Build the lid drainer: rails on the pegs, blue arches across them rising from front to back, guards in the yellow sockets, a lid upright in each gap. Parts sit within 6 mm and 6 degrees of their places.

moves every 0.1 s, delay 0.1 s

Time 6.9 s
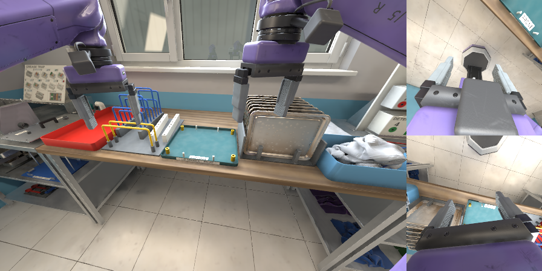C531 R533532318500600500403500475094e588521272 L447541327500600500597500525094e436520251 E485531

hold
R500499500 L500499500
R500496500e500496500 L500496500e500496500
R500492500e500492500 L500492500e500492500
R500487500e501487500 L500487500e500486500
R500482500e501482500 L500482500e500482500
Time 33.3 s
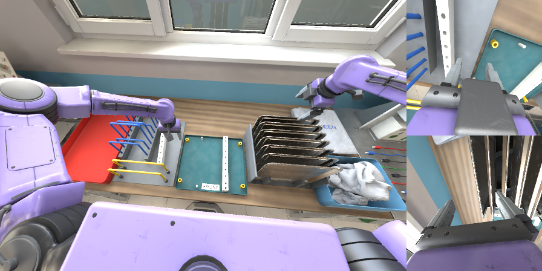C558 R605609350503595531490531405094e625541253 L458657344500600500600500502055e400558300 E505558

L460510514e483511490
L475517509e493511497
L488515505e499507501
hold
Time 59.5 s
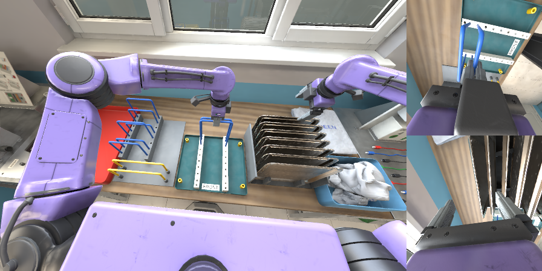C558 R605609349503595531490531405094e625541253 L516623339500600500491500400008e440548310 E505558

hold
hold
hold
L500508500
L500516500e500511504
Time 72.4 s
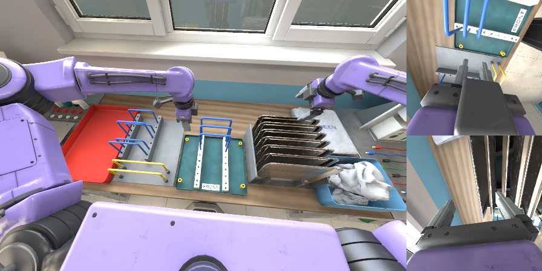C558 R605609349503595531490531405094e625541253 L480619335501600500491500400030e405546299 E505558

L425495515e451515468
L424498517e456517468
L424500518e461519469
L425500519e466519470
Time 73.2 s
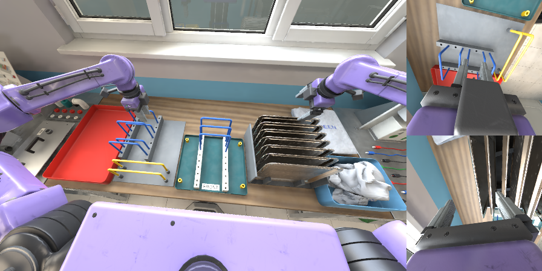C558 R605609349503595531490531405094e625541253 L433617346501600500491500400030e381557280 E505558

L434506516
L447513513
L461521510
L476527506
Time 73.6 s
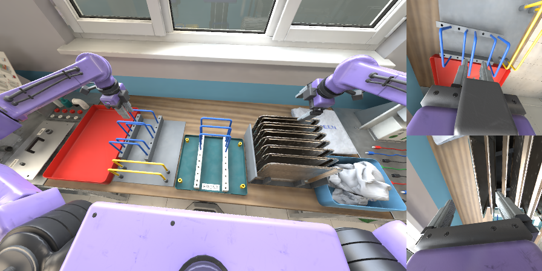C558 R605609349503595531490531405094e625541253 L415621351501600500491500400030e378561275 E505558

L487529503
L494521501
L498512500
L499504500
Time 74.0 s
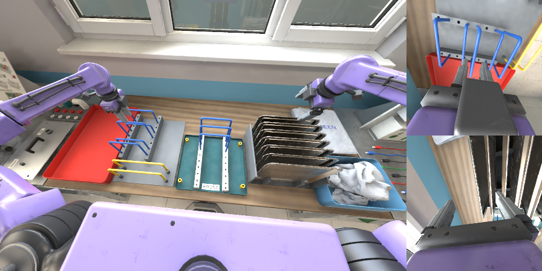C558 R605609349503595531490531405094e625541253 L412628351501600500491500400030e377563275 E505558

hold
hold
L500511500
L500522500
L500531500
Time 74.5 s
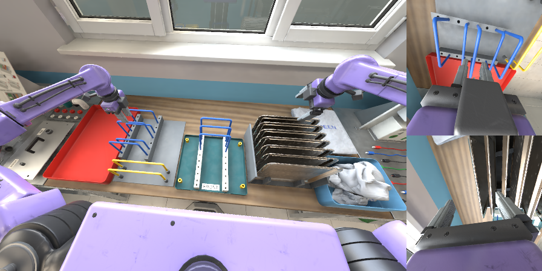C558 R605609350503595531490531405094e625541253 L412630351500600500491500400030e377564276 E505558

L500531500500500500490
L500524500
L500515500
hold
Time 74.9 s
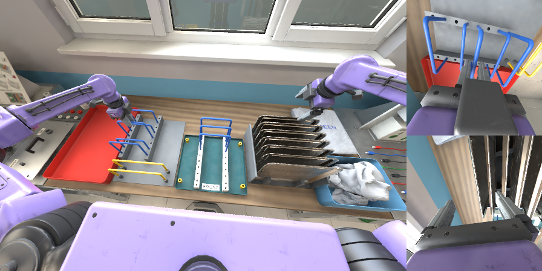C558 R605609349503595531490531405094e625541253 L412639351500600500491500400020e378565277 E505558

hold
hold
L500500500500500500480
hold
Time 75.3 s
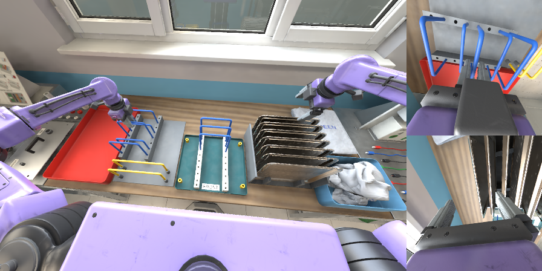C558 R605609349503595531490531405094e625541253 L411640352500600500491500400020e378565277 E505558

hold
hold
L500498500
L500487500
L500474500e498498496
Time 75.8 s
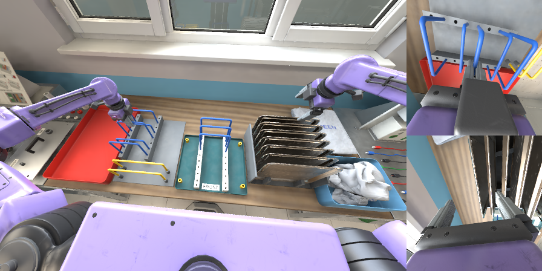C558 R605609349503595531490531405094e625541253 L412640351500600500491500400008e378565277 E505558

L500459500
L502451499
L506452497
L515461494
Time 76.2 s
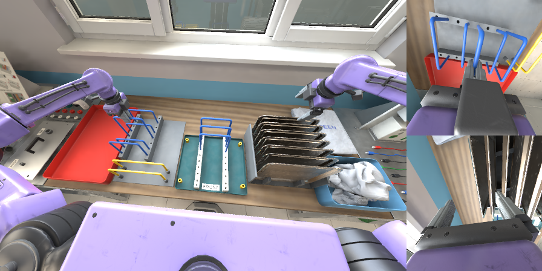C558 R605609349503595531490531405094e625541253 L412628351500600500491500400008e377563275 E505558

L530475489
L546487484
L559495480
L567498477e513489517
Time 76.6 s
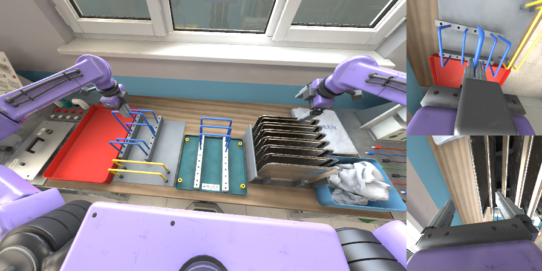C558 R605609349503595531490531405094e625541253 L422620348500600500491500400008e379559277 E505558

L571500475e516487520
L572500474e520487524
L572500474
L572500474
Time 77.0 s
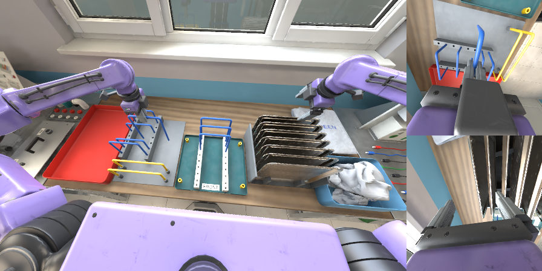C558 R605609349503595531490531405094e625541253 L444619340500600500491500400008e384555284 E505558

L572500474
L572500474e539481531
L572500475e544482531
L573500475e549484531
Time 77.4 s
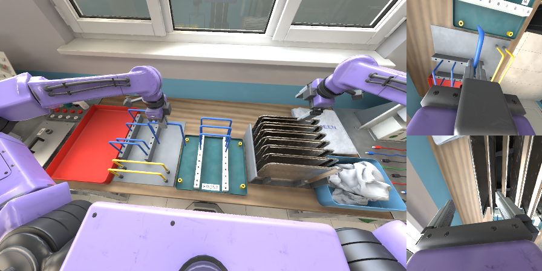C558 R605609349503595531490531405094e625541253 L466619332500600500491500400008e396548293 E505558

L573500478e555484529
L574499480e559486527
L575499485e564489525
L575499488e566493522
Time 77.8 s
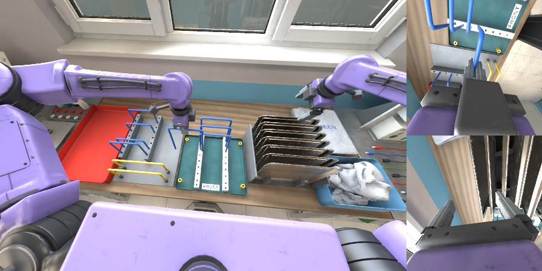C558 R605609349503595531490531405094e625541253 L489619325499600500491500400008e414543302 E505558

L569500491e562497517
L559503494e554500512
L541510496e539505509
L524517498e525509507
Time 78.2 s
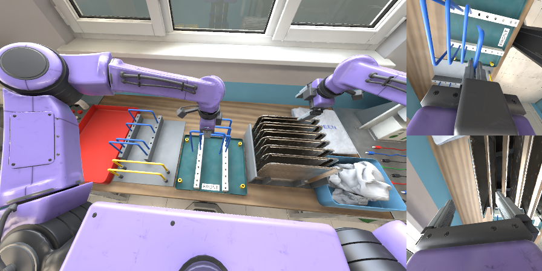C558 R605609349503595531490531405094e625541253 L510620322499600500491500400008e432543307 E505558

L511519500e513510506
L504516501e506508504
L501512501e503506503
L500509500e502505502
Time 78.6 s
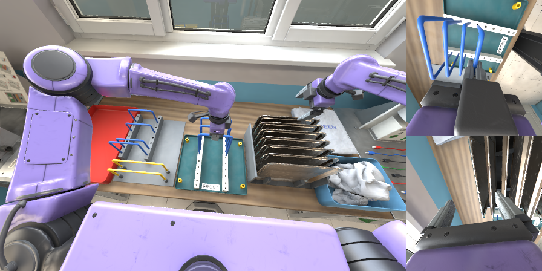C558 R605609349503595531490531405094e625541253 L515625322500600500491500400008e436545308 E505558

L500506499e501504502
L500504499
L500502500
hold
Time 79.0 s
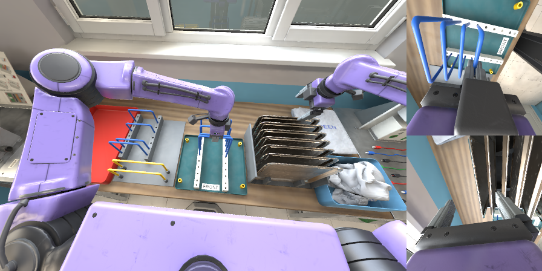C558 R605609350503595531490531405094e625541253 L515628322500600500491500400008e436546309 E505558

hold
L500500500
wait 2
L500501500
L499503500
L499506500
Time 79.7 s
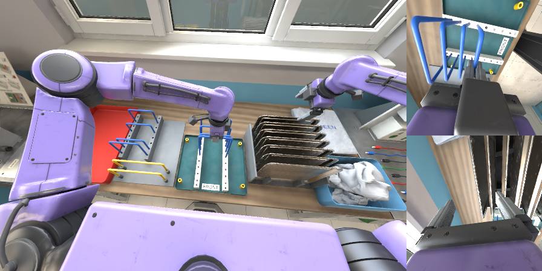C558 R605609349503595531490531405094e625541253 L515628322500600500491500400008e436547309 E505558

L499507500
L500509499
L500509499
L500507499
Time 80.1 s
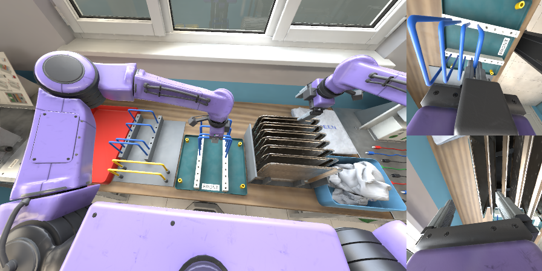C558 R605609349503595531490531405094e625541253 L515631322500600500491500400008e436548310 E505558

hold
hold
hold
hold
L500508500
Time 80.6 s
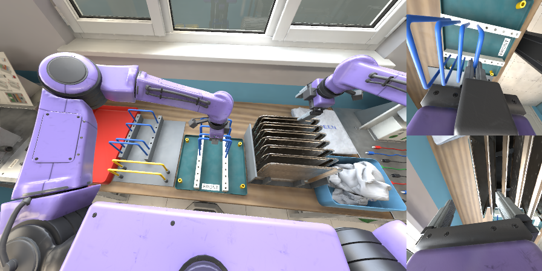C558 R605609349503595531490531405094e625541253 L515632322500600500491500400008e436548310 E505558

L500516500
L500523500
L500523500e503515505
L499518500e502512504
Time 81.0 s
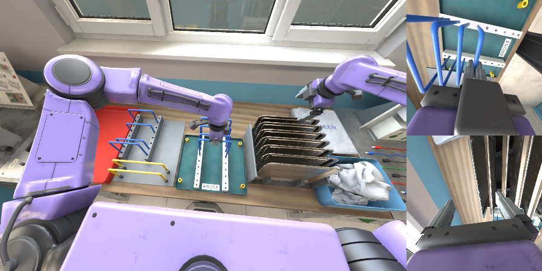C558 R605609349503595531490531405094e625541253 L515637322500600500491500400008e438551311 E505558

L500512500501501500514
hold
L500503500
L500501500500500500500
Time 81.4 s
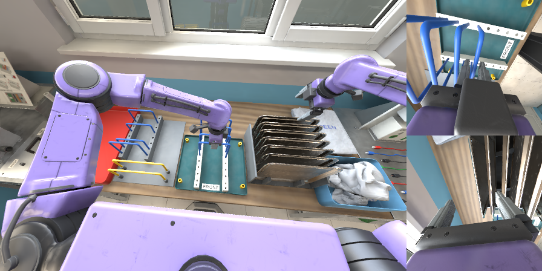C558 R605609350503595531490531405094e625541253 L515641322500600501490501400022e438553311 E505558

L500499500
L500488500
L498475500
L492464500
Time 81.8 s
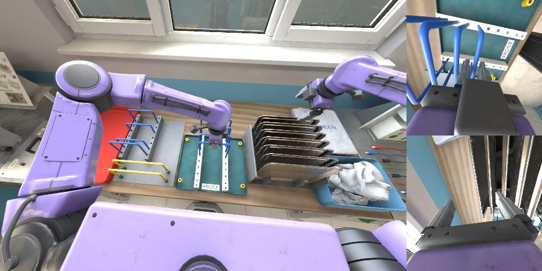C558 R605609349503595531490531405094e625541253 L515640322500600500490500400022e437551311 E505558

L482460499500500500508e477480490
L465468500e462485489
L449479501e448491486
L436490502e439497483
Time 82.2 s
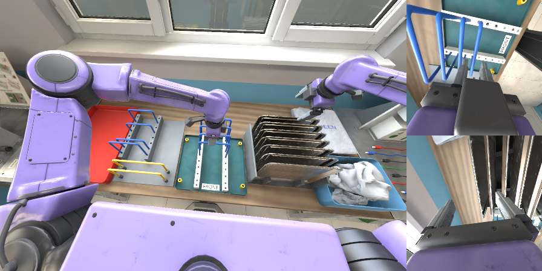C558 R605609350503595531490531405094e624541253 L508628322500600501490501400030e427546308 E505558

L428497502e434503478
L425499501e433508473
L424501500e433511467
L424501500e435514462
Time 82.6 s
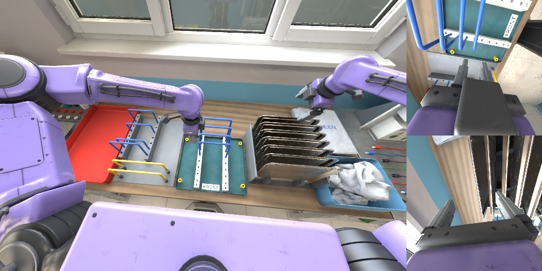C558 R605609349503595531490531405094e625541253 L486626323501600501490501400030e406547299 E505558

L424501500e438517457
L424501501e442521453
L424501501499499501500e446526449
L424501501
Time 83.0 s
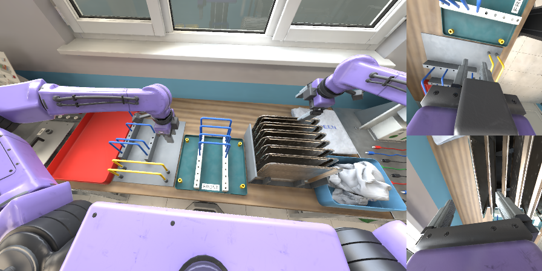C558 R605609349503595531490531405094e625541253 L462626324501600501490501400030e386553285 E505558

L424501501
L423501501
L424501501
L425501500
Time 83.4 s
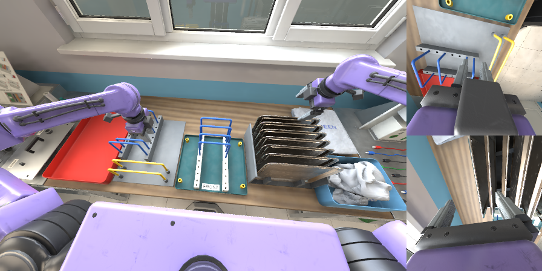C558 R605609349503595531490531405094e625541253 L438626324501600500491500400030e373564267 E505558

L428502500
L437505500
L449508500
L464515501
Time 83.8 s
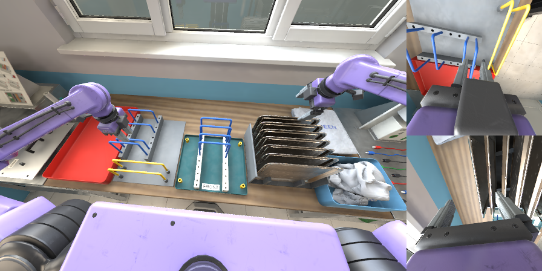C558 R605609350503595531490531405094e625541253 L417626324501600500491500400030e369575254 E505558

L478519501
L488517500
L495510500
hold
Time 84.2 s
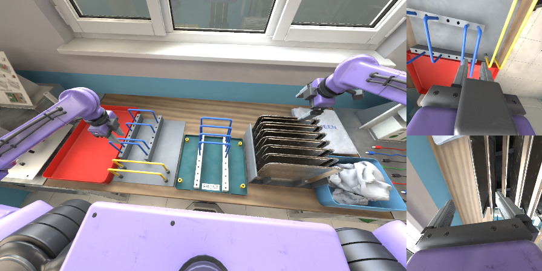C558 R605609349503595531490531405094e625541253 L409632325500600500491500400030e369578251 E505558

hold
hold
L500511500
L500522500
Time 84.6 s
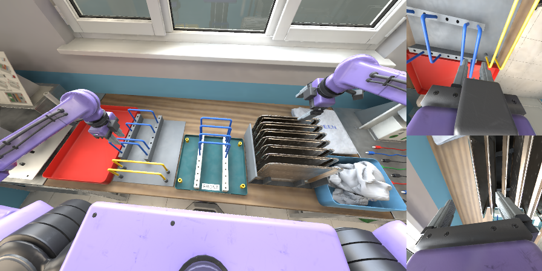C558 R605609350503595531490531405094e625541253 L409633325500600500491500400030e369578251 E505558

L500531500
L500531500500500500490
L500524500
L500514500
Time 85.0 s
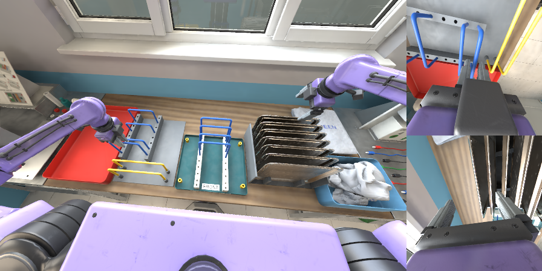C558 R605609349503595531490531405094e625541253 L409642325500600500491500400020e369578252 E505558

hold
hold
hold
L500501500500500500480
hold
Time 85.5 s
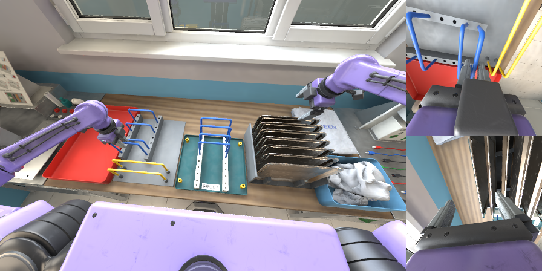C558 R605609349503595531490531405094e625541253 L409643325500600500491500400020e369578252 E505558

hold
hold
L500498499
L500488499
L500475500
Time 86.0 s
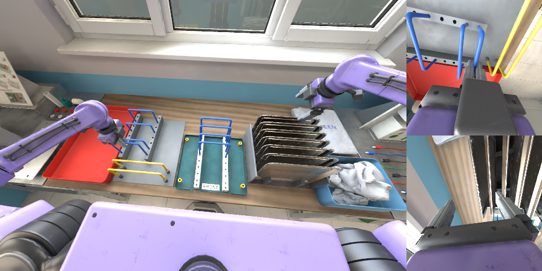C558 R605609349503595531490531405094e625541253 L409643325500600500491500400008e369578252 E505558

L500460500
L502451500
L507453499
L515461498
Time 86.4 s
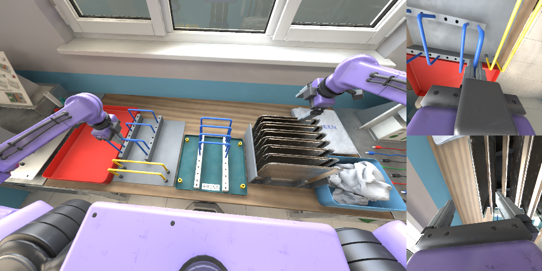C558 R605609350503595531490531405094e625541253 L409631325500600500491500400008e369577251 E505558

L531475497
L546486496
L561494494
L569498492
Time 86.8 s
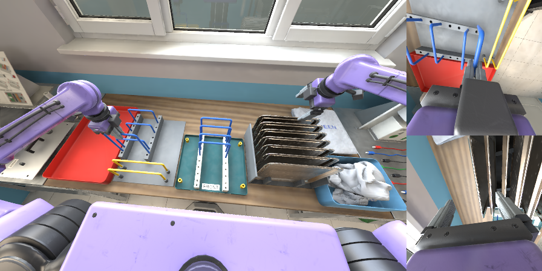C558 R605609349503595531490531405094e625541253 L419623324500600500491500400008e370571258 E505558

L574500491e518464546
L575500491
L575501492
L576501492
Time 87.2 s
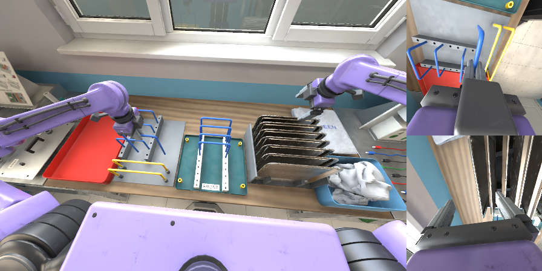C558 R605609350503595531490531405094e625541253 L442623321499600500492500400008e377559273 E505558

L576501492
L576500491e552470551
L576500491e557475548
L576500491e562481545
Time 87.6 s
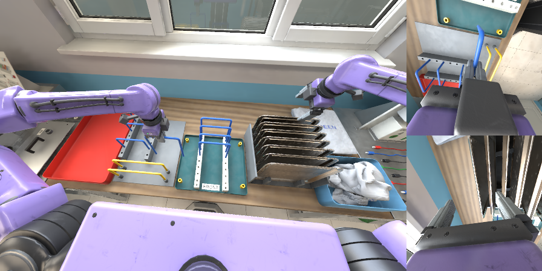C558 R605609349503595531490531405094e625541253 L466623319499600500491500400008e393548290 E505558

L576500492e565483540
L577500492e568486535
L576500492e570489529
L575500492e569493524
